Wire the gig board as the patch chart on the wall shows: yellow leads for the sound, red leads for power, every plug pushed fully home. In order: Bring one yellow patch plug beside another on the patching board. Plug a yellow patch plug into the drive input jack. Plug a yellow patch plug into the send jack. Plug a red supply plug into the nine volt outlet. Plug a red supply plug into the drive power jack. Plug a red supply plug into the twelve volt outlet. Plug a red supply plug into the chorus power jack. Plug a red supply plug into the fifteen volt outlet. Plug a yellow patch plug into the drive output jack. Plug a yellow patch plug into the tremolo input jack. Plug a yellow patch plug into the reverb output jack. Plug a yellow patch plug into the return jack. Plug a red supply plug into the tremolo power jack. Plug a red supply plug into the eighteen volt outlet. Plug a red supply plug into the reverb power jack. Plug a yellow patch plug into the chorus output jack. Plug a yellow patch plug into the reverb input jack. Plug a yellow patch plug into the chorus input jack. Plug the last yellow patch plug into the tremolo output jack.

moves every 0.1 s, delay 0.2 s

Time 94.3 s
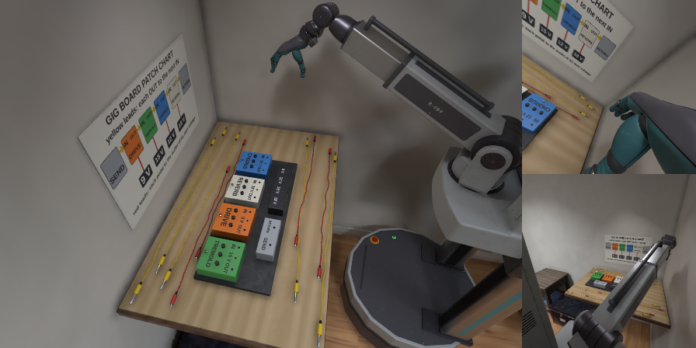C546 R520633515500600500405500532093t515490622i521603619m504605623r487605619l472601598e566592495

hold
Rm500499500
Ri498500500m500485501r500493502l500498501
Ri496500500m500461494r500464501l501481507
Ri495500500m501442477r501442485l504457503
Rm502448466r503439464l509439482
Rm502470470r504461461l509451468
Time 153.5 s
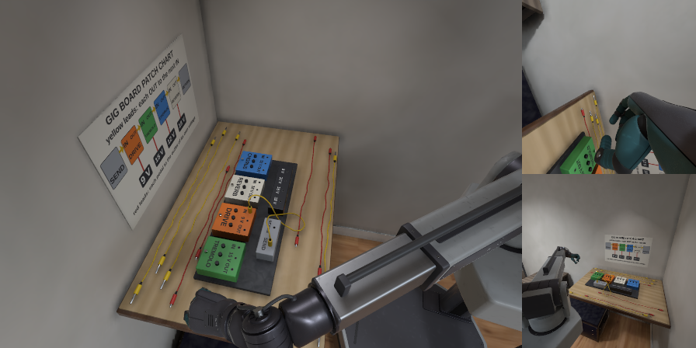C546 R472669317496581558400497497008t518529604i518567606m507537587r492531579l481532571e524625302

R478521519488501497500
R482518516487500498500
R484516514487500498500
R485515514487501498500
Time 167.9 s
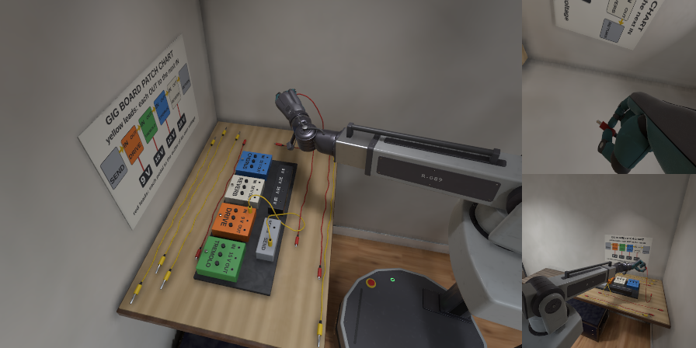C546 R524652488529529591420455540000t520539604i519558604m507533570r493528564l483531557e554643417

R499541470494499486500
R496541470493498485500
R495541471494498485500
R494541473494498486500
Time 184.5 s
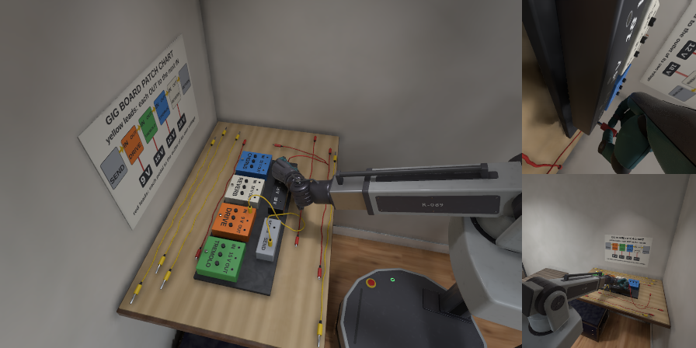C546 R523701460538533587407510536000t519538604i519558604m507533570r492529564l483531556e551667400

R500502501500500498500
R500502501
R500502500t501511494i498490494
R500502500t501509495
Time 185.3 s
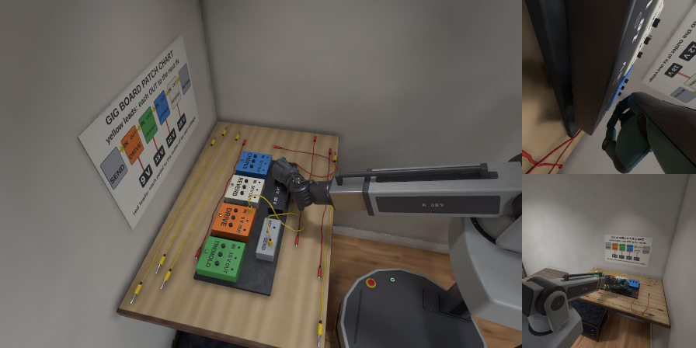C546 R523702460538532587408512536000t516544601i521553602m507533570r492529564l483531556e550668400

R500500501t503510494
Rt503509494i502491493
Rt502504497i501496496m500499498r500500497l500500498
R500497500t501498501i500501499m500499497
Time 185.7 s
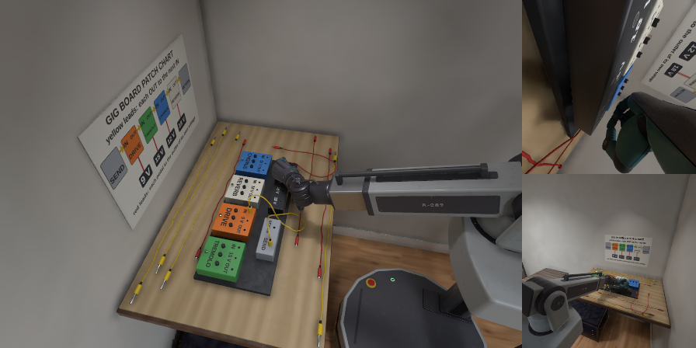C546 R523701460538532587408512536000t516544601i520553602m507533570r492529564l483531556e550668400

R500494500t501497502i500502500m500501500r499500499l500500501
Rm500501505r499501503l501500505
R499499501m500501507r499501505l501500507
Rt501504497i501496497m500501507r500501505l501500507
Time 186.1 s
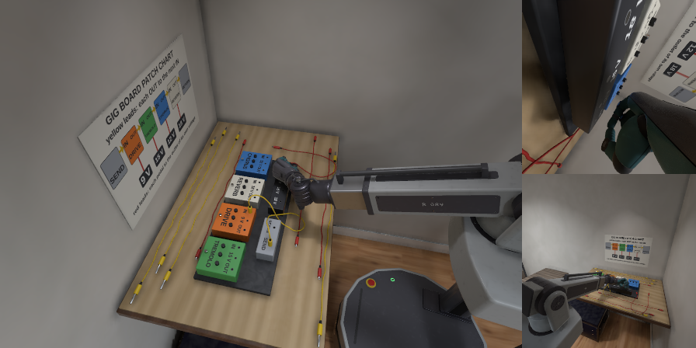C546 R523700460538532587408512536000t517542603i520555602m507533570r492529563l483531556e551666400

Rt502509494i502492494m500500503r500500501l501500504
R499499501t502511493i502490494m500500499r500500498l500500501
R497493504500500501500t501505497i501497498m500500501r500500499l500500502
R493486508501501503500t500493501i500508502m499502507r499500503l500500504
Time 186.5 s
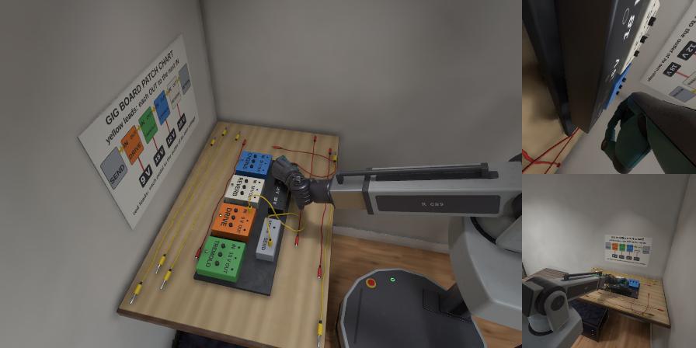C546 R523700460538532587408512536000t517543601i520553600m507533576r492529569l483531561e550666400

R486483514498503507500t499484503i498516505m499502507r499501507l500501509
R481485519494504510500t499484503i498516504m499503509r499502506
R482489518493504510500t500488502i498510503m500502506r500502505
R487492515494503509500t501495500m500501503r500501503
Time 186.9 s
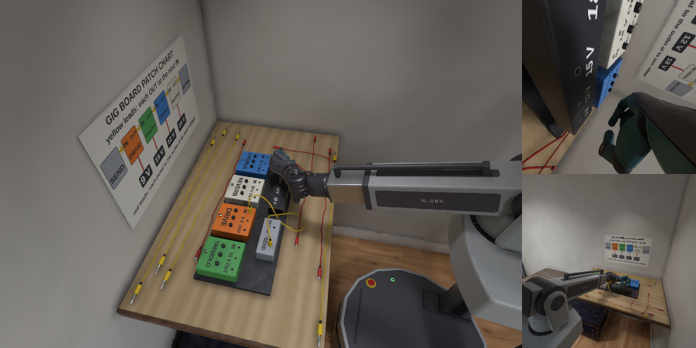C546 R518694465538539584408505540005t516531604i519566604m506535583r491530575l482531567e546661404

R489494512494503508500m500501502l500501502
R489495512494503508500t501500500m500500501
R489495512494503508500t500501500
R490496512493502508500
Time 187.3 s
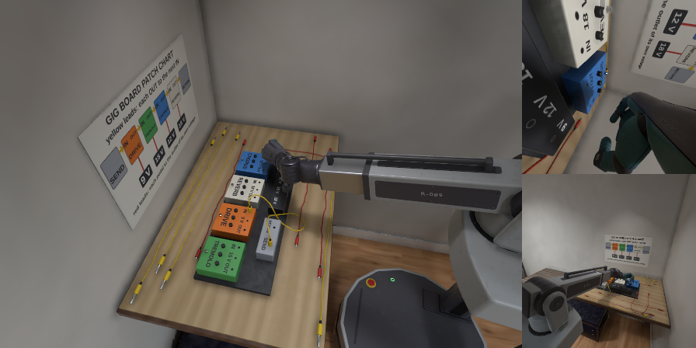C546 R512691470537551578410498544012t518526604i518570605m506536587r491531578l482532570e541656411

R489496512493502508500
R489496513494503508500
R489496513494503508500
R489496513494503508500
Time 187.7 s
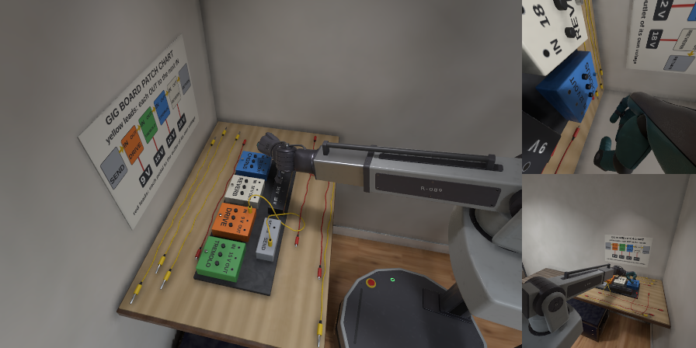C546 R508690475534562571413492548011t517527604i518570605m506536587r491531578l482532570e538651417

R489497512494502508500
R489497513493502508500t500501500
R489497513493503508500
R489497513494503508500
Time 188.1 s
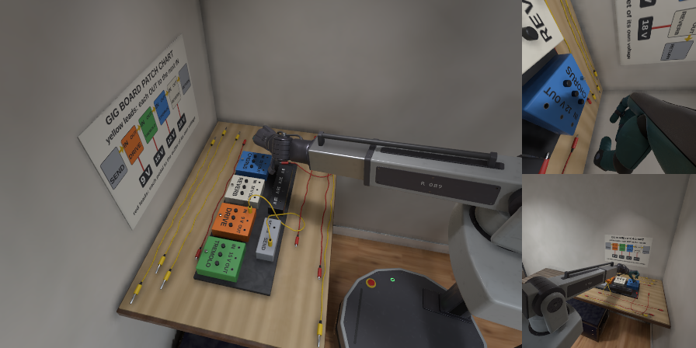C546 R503689480529572563416487553011t517527604i518570605m506536587r491531578l482532570e535648424

R489497513494502508500
R489497514494502509500
R489497514494503509500
R490498514494503508500
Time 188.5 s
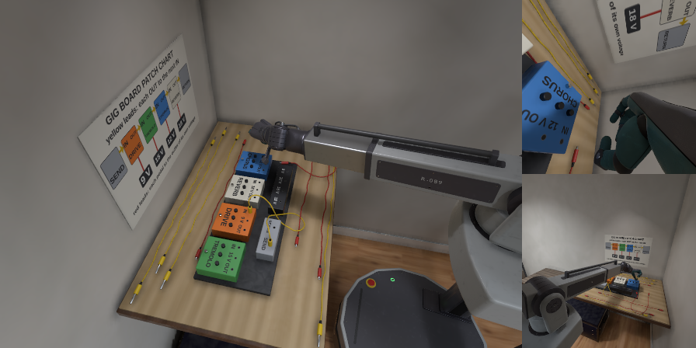C546 R498688485522581555420482558010t517528604i518570605m506536587r491531578l482532570e532645431

R490498514493503508500
R490498514493502508500
R490498514494503508500
R492499515494503508500
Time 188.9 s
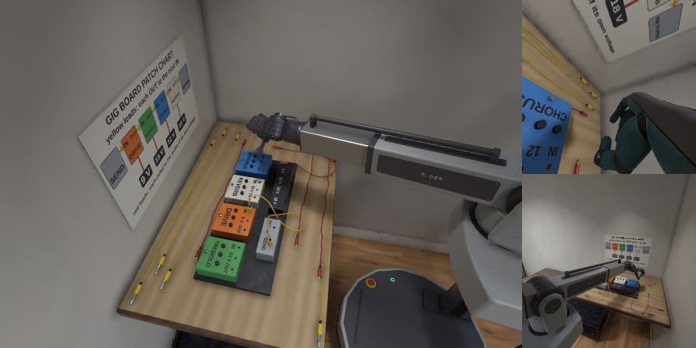C546 R493687491514588546425479563010t517528604i518570605m506536587r491531578l482532570e530643439

R493500515494503509500
R494501514494503508500
R501504508493503508500
R509507501493503508500
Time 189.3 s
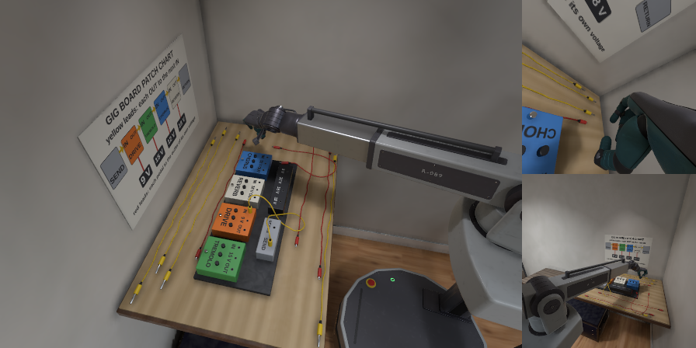C546 R490687496506593537431477568010t517528604i518570605m506536587r491531578l482532570e529642446

R514509497493503507500
R515510496492503507500
R515509495492504507500
R514509494493504507500
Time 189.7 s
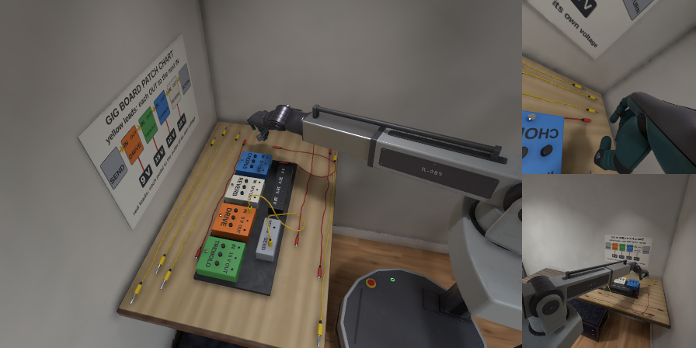C546 R494691495497596527437477574010t517528604i518570605m506536587r491532578l482532570e536644449

R514509493493503507500
R514509493492503507500
R514509494492504507500
R513509494492504506500
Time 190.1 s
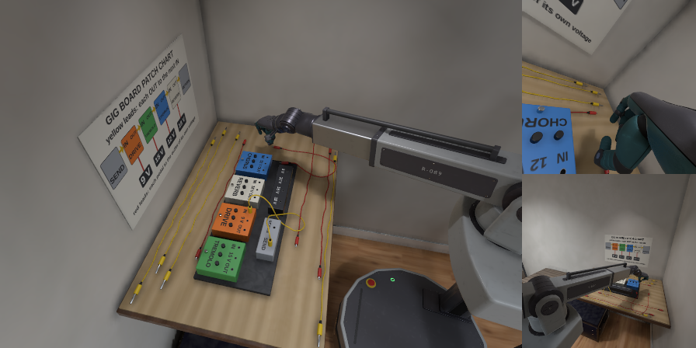C546 R500694492488598516443479579010t517528604i518570605m506536587r491532578l482532570e544646448

R514509493493504506500
R514509493493504507500
R513510493493504507500
R512510493492504506500
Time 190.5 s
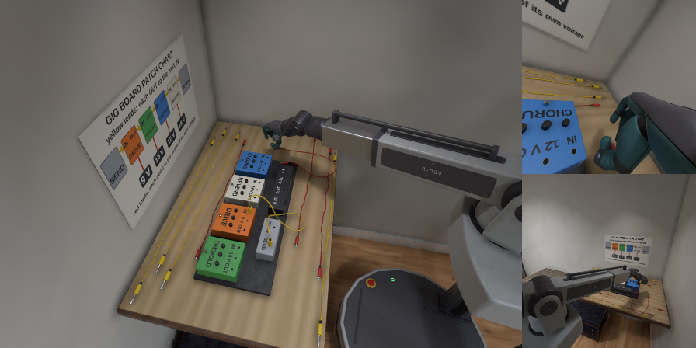C546 R506698489479597507450483585010t517528604i518570605m506536587r491532578l482532570e552649447

R513510493492505506500
R513510493493505506500
R512510493493505506500
R512511494493505506500
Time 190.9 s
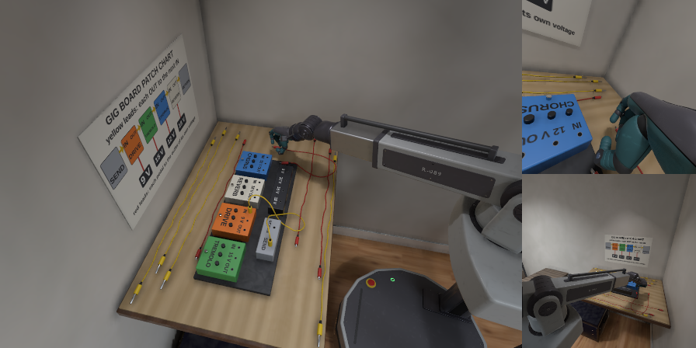C546 R511702486470595498457488590010t517528604i518570605m506536587r491532578l482532570e559652446

R512512494493505506500
R512512493493505506500
R512515492493504504500
R513519492494503502500
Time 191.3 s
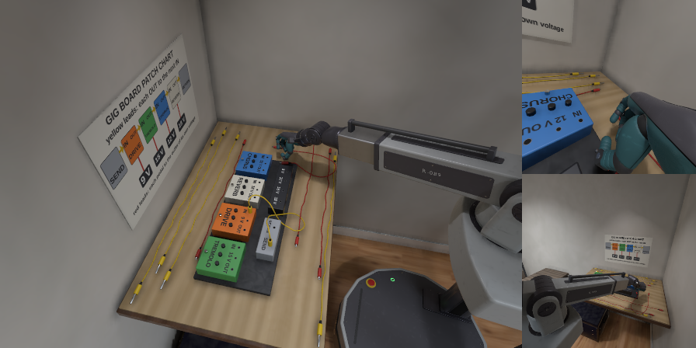C546 R516707482461592491465494593010t517528604i518570605m506536587r491532578l482532570e565656445

R510518494496502500500
R506515496497501498500
R502509499
hold
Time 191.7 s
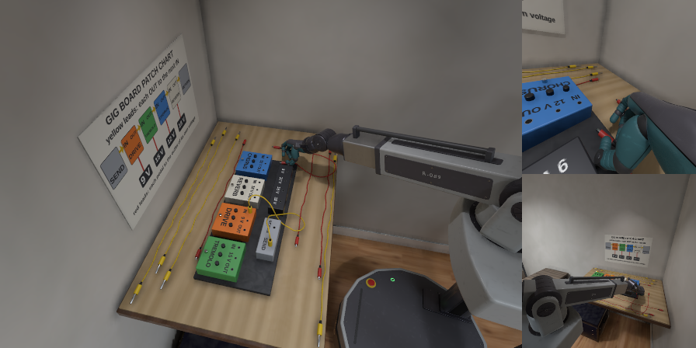C546 R521714479459590487468500595010t517528604i518570605m506536587r491532578l482532570e569661444

hold
R499500500
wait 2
R500501501500499500500
R500502502500498500500
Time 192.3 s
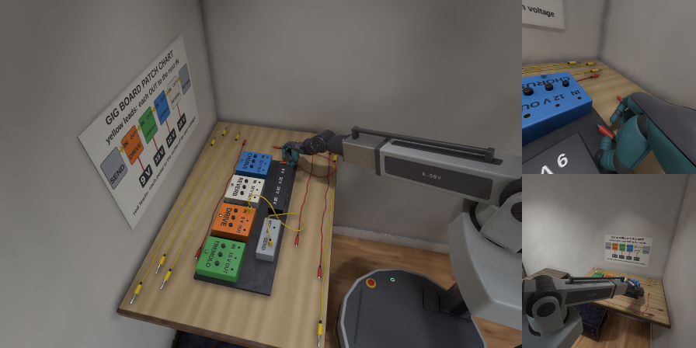C546 R521715479460591486468500595010t517528604i518570605m506536587r491532578l482532570e569662444

R500505503500498500500
R500507502
R500508500
R500508500
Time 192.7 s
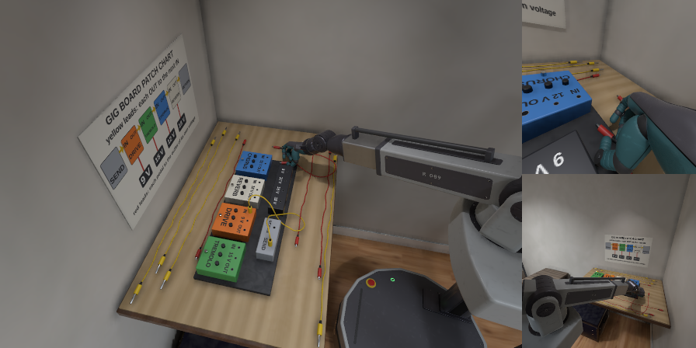C546 R521717480460591486466500594010t517528604i518570605m506536587r491532578l482532570e569663445

R499507500
R499507500
R499505500t499500501
Rt498500501
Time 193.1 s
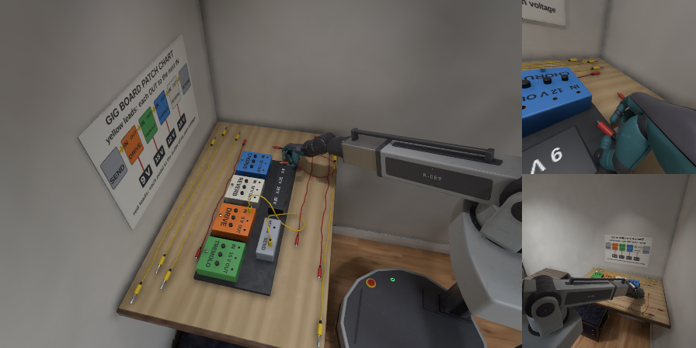C546 R521718480460591485466500594010t519528602i518570605m506536587r491532578l482532570e569665445

R498504501t498501502i499499500
Rt498500501i499500499
Rt499502501i500498498m500499497r500499497l501500499
Rt499505500i501495497m500498496r500499496l502499496
Rt499506500i501494498m500498496r500499496
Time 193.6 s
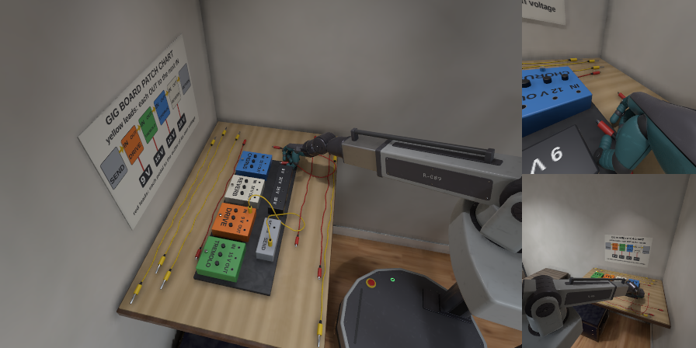C546 R521718480460591485466501594009t519528602i517569605m506536587r491531578l482532570e569665446

Rm500498496r500499496l502499496
Rt499504500m500498496r500499496l502499496
Rt499504500i500497499m500499496r500499496l501499496
Rm500499496r500499496l501499496
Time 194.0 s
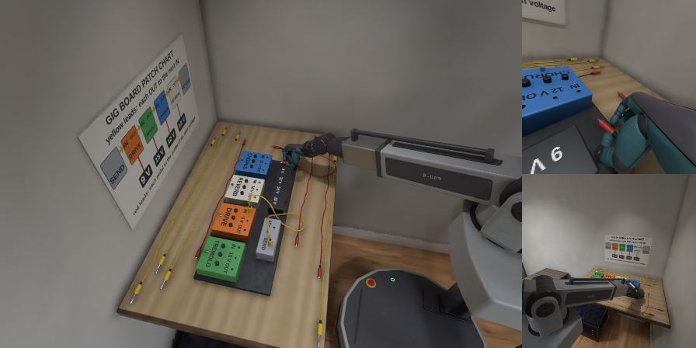C546 R521719480460591485466500594001t519532601i518564603m506534582r492530574l483531565e569665446

R499504500t499502501i500497500m500499496r500499496
Rt499499502i500499501m500499496r500499496l501500498
Rt499498502i500500501m500499496r500499496l500501499
Rt499501501i501497500m500500498
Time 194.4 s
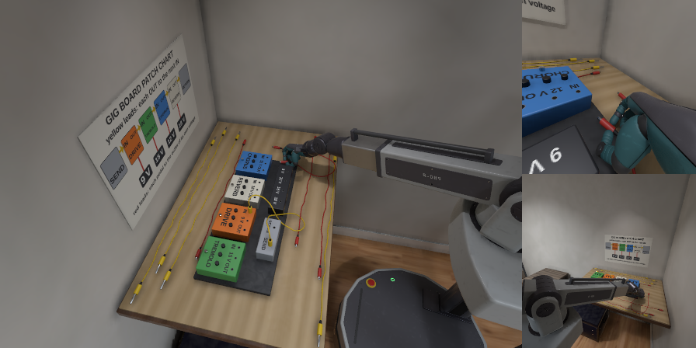C546 R521719480460591486466500594000t519536601i519563602m507532577r492529570l484529561e569665446

Rt499503500i501494499m500501498r500500497l500501500
Rm500501498r500500497l500501499
Rt499504500i501493499m500500497r500500497
Rt499504500i501493498m500500497r500500497l500501499
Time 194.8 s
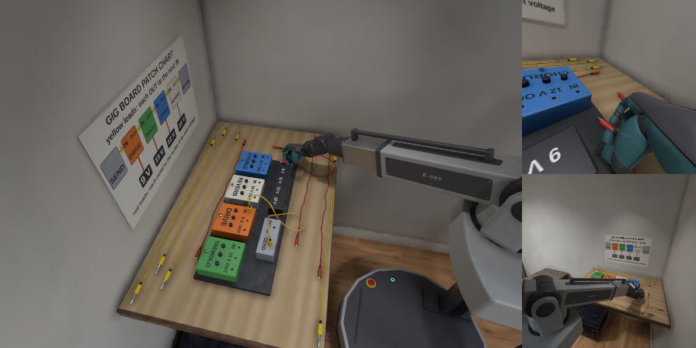C546 R521719480460591486466500594000t519537601i519562603m507532573r492528567l483530559e569665446

hold
hold
R498503499500499500500t499504499r500500497l501500500
R498500499
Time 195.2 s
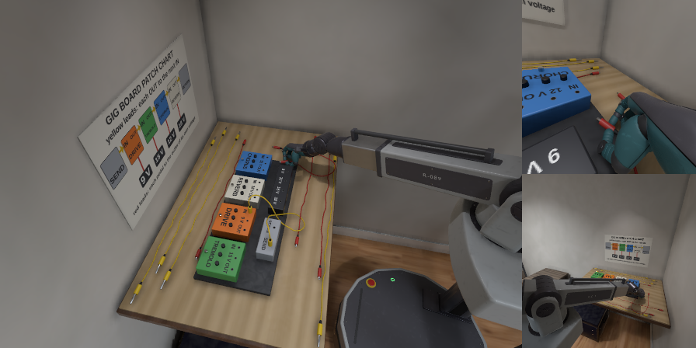C546 R521719481460591486466500594000t519538601i519562603m507532570r492529565l483531557e569665446

R499497498
R499495499t500504499i501492497
R499495500
Rt501502500i500496499
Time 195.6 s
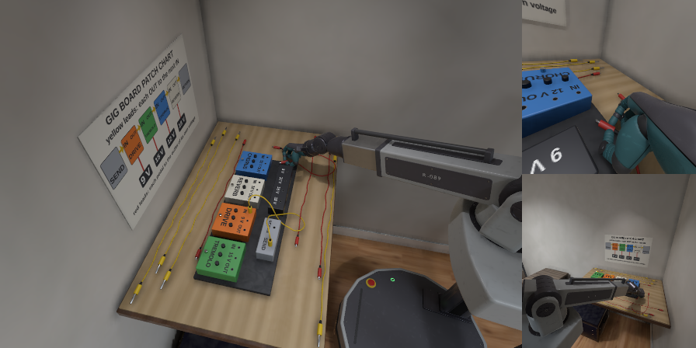C546 R521717480460591486465500594000t518538602i519560604m507532570r492528564l483531556e569664445

Ri500498499m500500502r499501500l501500502
Rt501502499m500500503r499501501l501500503
Rm500501504l500500504
R499499500t501503499i501496498r500501501
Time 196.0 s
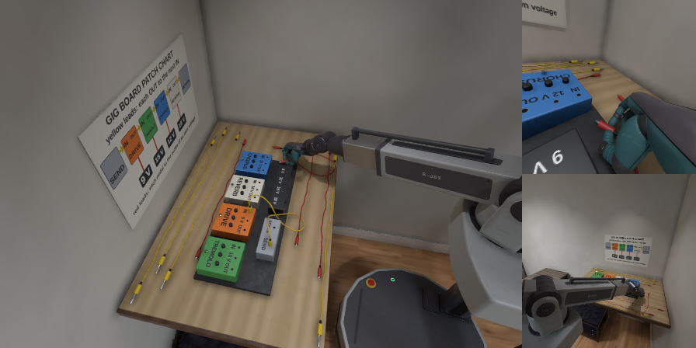C546 R521717480460591486465500594000t518537603i519560604m507532572r492529565l483531557e569664445

R498494501
R497486502501499501500
R493478504503499503500
R488471506505499502500
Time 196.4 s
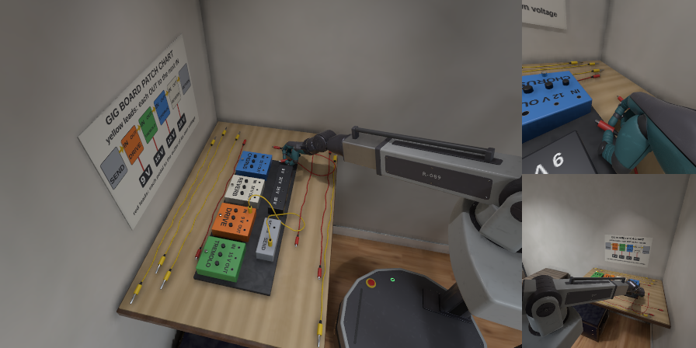C546 R521714480460590486465499594000t518537603i519560604m507533574r492530567l483531560e569662446

R484469508507497499500
R484471508509494496500
R487479506508494494500
R490486504507495493500
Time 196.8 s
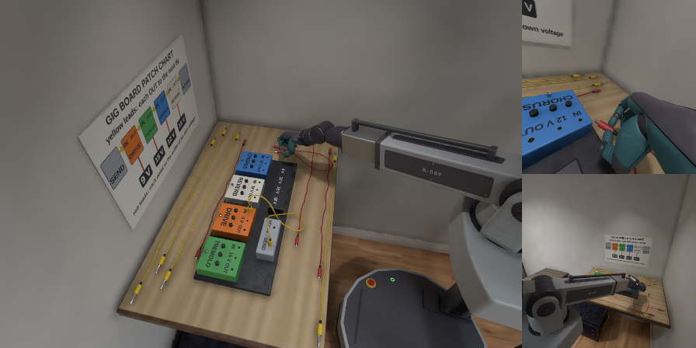C546 R515702484461592493460490591000t518537603i519560604m507533574r492530567l483531560e565653446

R492489503507495493500
R492490503507495494500
R492490503507496494500
R492490503507496493500
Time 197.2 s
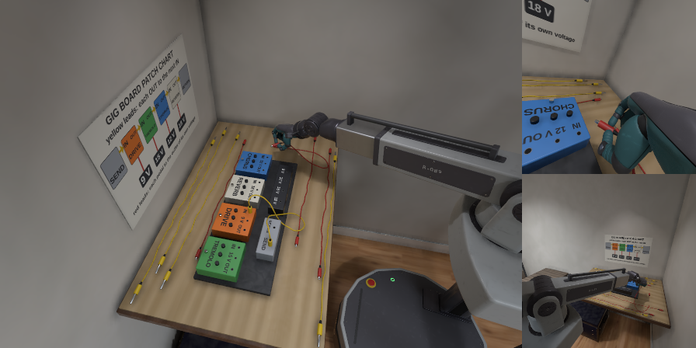C546 R512696485471596500452486587000t518537603i519560604m507533574r492530567l483531560e560647446

R492490502507496493500
R492490502507496493500
R492490503507496493500
R491489503507496493500
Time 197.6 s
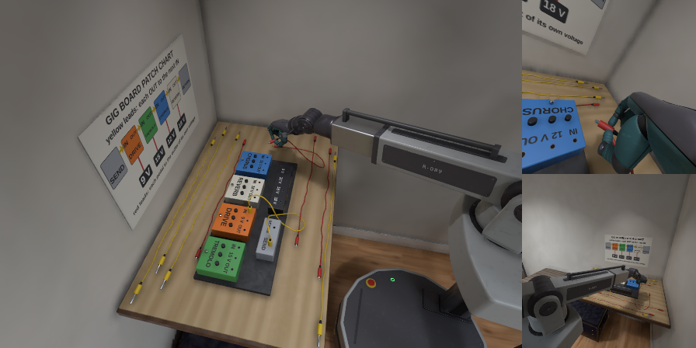C546 R509692486480598508446482582000t518537603i519560604m507533574r492530567l483531560e555644445

R491490502507497493500
R492490502507497493500
R492490503507497493500
R491490502507497492500
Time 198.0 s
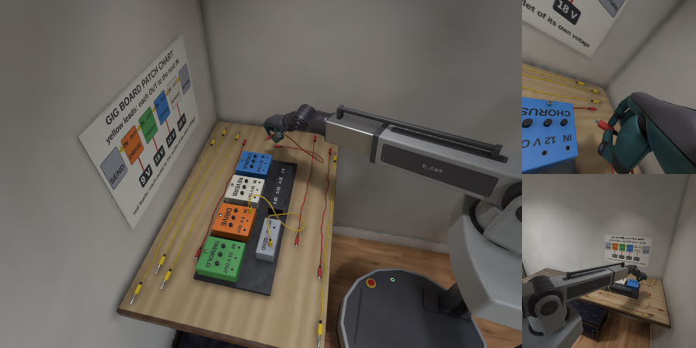C546 R506688488490598518440480577000t518537603i519560604m507533574r492530567l483531560e549640444

R491490502507497492500
R492490501507497493500
R492490500508497493500
R492490498508497493500
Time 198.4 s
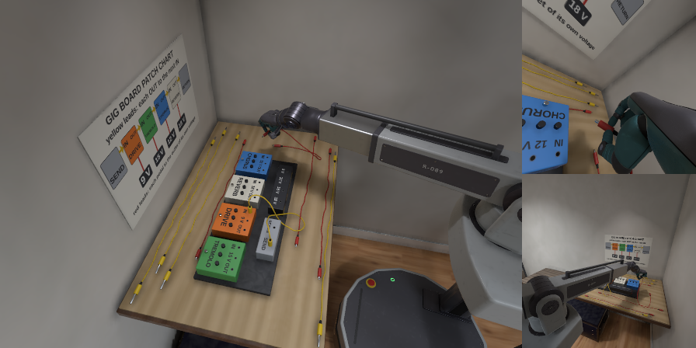C546 R503683489499596527434479572000t518537603i519560604m507533574r492530567l483531560e544637442

R493490498507497493500
R495491497507497492500
R498496493507497492500
R502500490506497492500
